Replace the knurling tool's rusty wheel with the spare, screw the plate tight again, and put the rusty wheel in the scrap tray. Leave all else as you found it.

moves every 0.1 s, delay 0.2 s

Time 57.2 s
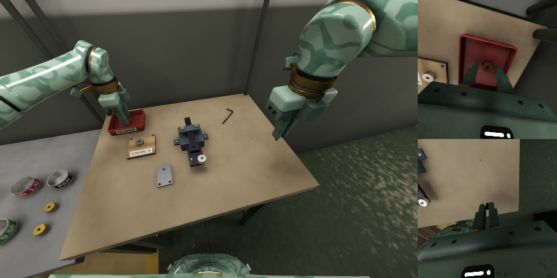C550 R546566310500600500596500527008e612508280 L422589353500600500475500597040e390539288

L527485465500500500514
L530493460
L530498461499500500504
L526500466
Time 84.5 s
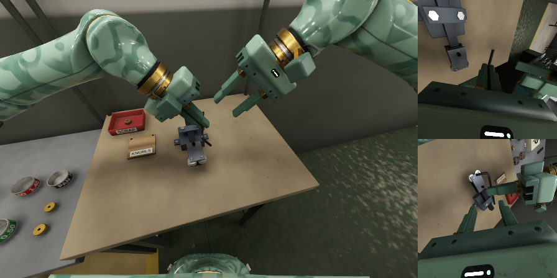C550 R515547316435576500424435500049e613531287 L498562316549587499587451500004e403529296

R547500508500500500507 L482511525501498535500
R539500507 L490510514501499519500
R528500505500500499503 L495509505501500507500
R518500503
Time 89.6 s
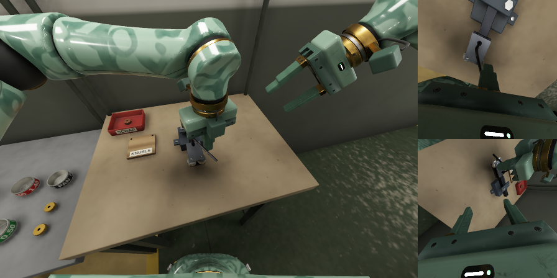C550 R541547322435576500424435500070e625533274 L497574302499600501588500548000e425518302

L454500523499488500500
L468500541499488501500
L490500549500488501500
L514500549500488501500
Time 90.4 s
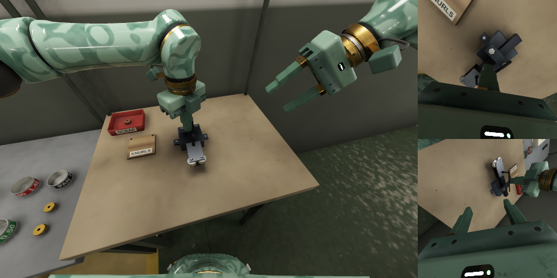C550 R541547322436576500424436500070e625532274 L492574325499600499565501576000e423520302

L525499456501488499500
L501499449501488499500e494509501
L478499455500488499500e476509498
L459500468500488500500
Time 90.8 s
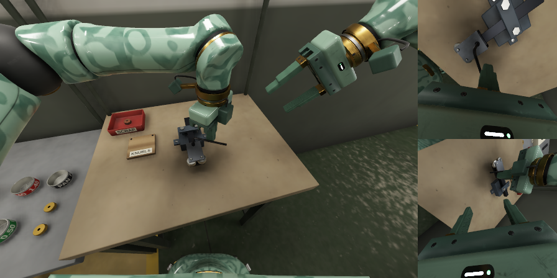C550 R541547322435576500424435500070e625532274 L502574308499600500550500587000e430521304

L450500489499488500500
L450500512499488500500
L462500532499488500500
L480500547500488501500
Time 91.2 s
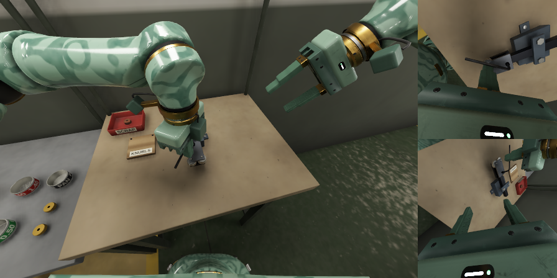C550 R541547322435576500424435500070e625532274 L484574303500600500533500594000e411523299

L503500550500488501500
L526500544500489501500
L542500527501488501500
L551500504501488500500
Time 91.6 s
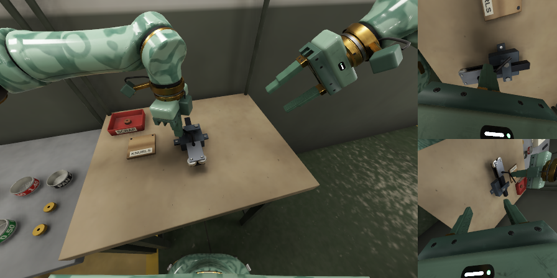C550 R541547322436576500424436500070e625532274 L484574322500600499515501599000e415523300

R500499499 L547500481501488500500
L534500461501488500500
L513499451501488499500e504509502
L489499450501488499500e484510499
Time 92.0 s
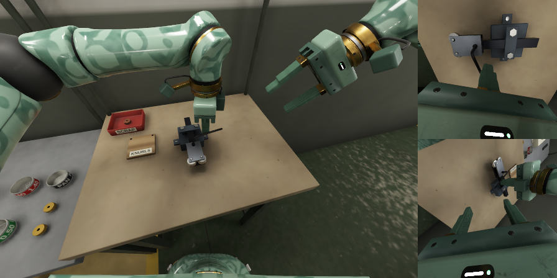C550 R541547322435576500424435500070e625532274 L503574316499600500497500600000e431523304

L468499461500488499500e467508495
L452500478499488500500e453508490
L448501502499488500500
L454500525499488500500
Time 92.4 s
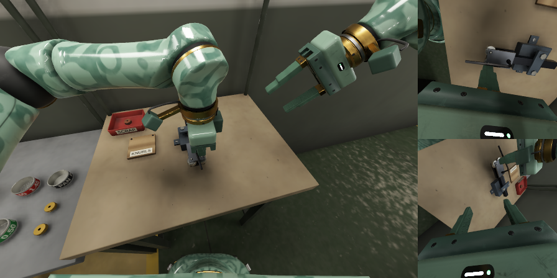C550 R541548322435576500424435500070e625533274 L491574300500600501478499598000e419528303

L471500541499488501500
L493500550500488501500
L516500547500489501500
L536500535500489501500
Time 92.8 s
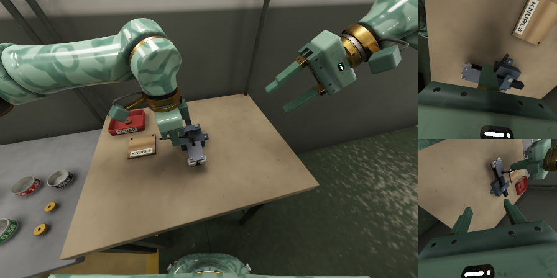C550 R541547322435576500424435500070e625533274 L479575316500600500461500592000e409527299

L548500515501488501500
L551500492502488500500
L541499470501488499500
L524499454501488499500e514509503
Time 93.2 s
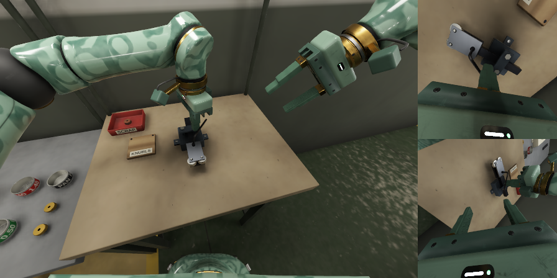C550 R541548322436576500424436500070e625532274 L497575323499600499445500584000e428527304

L500499449500488500500e496512501
L477499454500488500500
L460500470500488500500
L449500490499488500500
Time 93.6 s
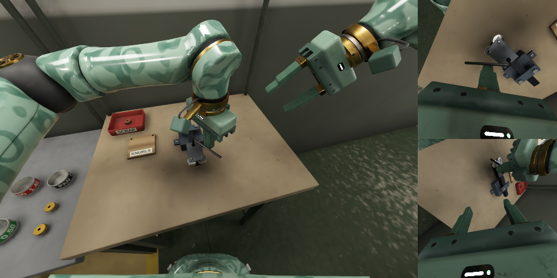C550 R541547322435576500424435500070e625532274 L499574303500600501431499572000e427531305

L451500513499488500500
L462500535499488500500
L482500547499488501500
L506500550500488501500
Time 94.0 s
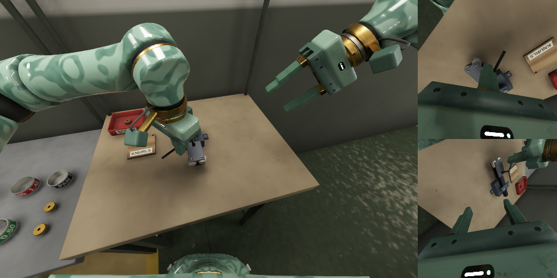C550 R541547322435576500424435500070e625532274 L480575308501600500419501558000e408532299

L528500542500489501500
L544500526501489501500
L550500503501488500500e546505512
L547499479501488500500e540509508
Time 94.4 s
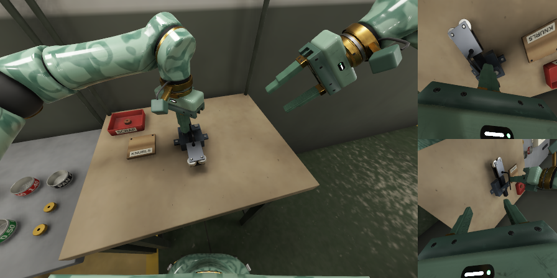C550 R541547322436576500424436500070e625532274 L490575325500600499410500543000e421530303

L532500461501488500500
L512500449501488500500
L492499452501491499500
L477499464500496499500
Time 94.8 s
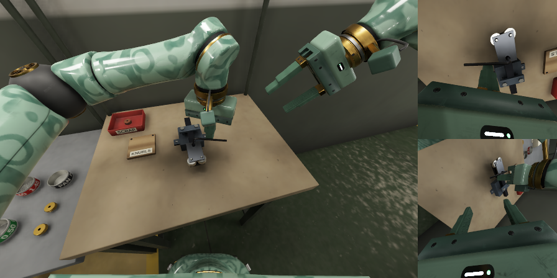C550 R541548322435576500424435500070e625533274 L503575310500600500403500525000e432535306

L473499477499499500500
L476500488
L486493495
L498481499
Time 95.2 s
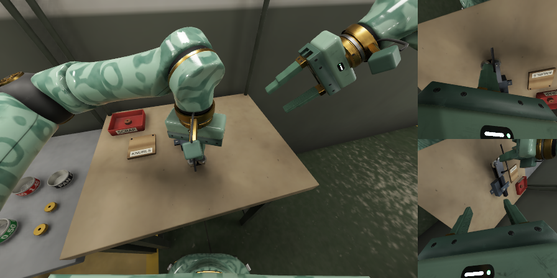C550 R541548322435576500424435500070e625533274 L493575299500600501402500521000e422537304

L499480502
L489490505
L485497505500500500526
L491500503
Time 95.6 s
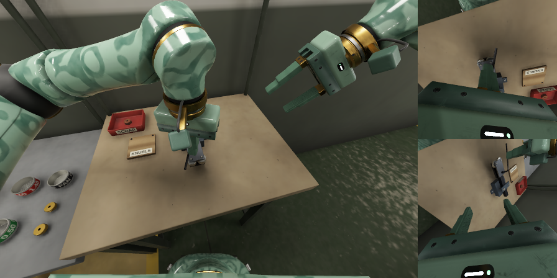C550 R541548322435576500424435500070e625533274 L490569300500600500402500521000e420532303

hold
hold
hold
L500499499
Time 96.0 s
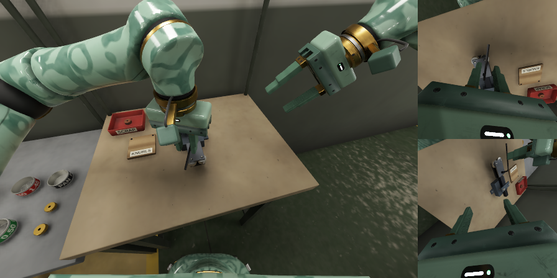C550 R541548322435576500424435500070e625533274 L488569301500600500402500521026e418532303

hold
hold
hold
L501504499503495498500
L502508498506491496500
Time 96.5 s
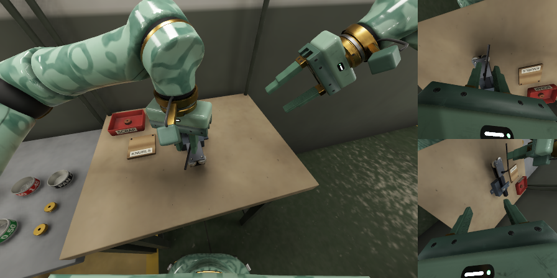C550 R541548322435576500424435500070e625533274 L488569301500600500402500521026e418532303

L501509498505492497500
L501510499502496498500
L501510500
L500508500
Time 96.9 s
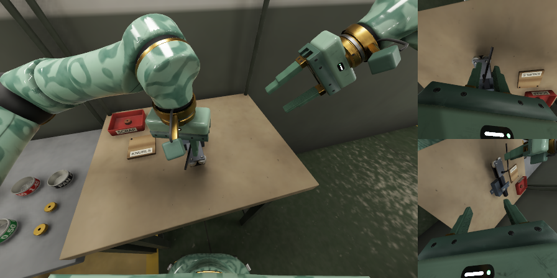C550 R541548322435576500424435500070e625533274 L489573301504600507401504511026e417537303

L500504500
L500501500501500500474
hold
L500499499500500500500
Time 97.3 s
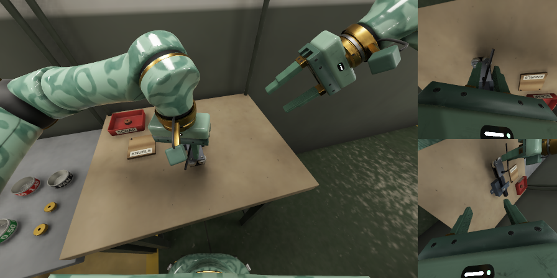C550 R541548322435576500424435500070e625533274 L489575301504600507401504511026e416538302

hold
hold
hold
L500500500499501501500
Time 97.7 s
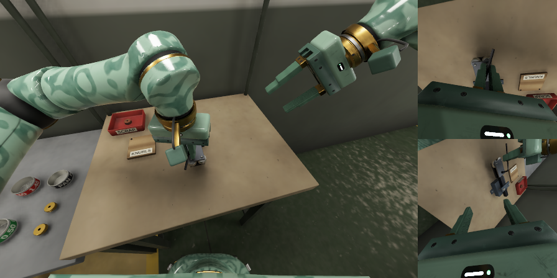C550 R541548322435576500424435500070e625533274 L489575301504600507401504511004e416538302

L498499501496504502500
L496498501494510504500
L492499503496519503500e497494499
L489500504498527501500e491495497
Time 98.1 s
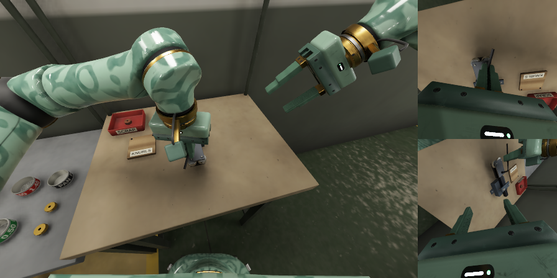C550 R541548322435576500424435500070e625533274 L488574301501600501402501518004e417536303

L488500506500531500500
L488501507500532500500
L489501508501531500500
L490501510501530500500
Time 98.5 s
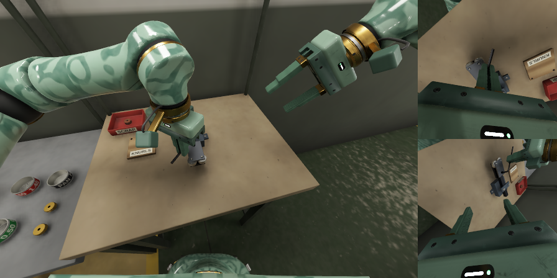C550 R541547322435576500424435500070e625532274 L484574303500600499419501559004e412533301

L492500511500530500500
L493500512500530500500
L494501513501530500500
L496501513501529500500
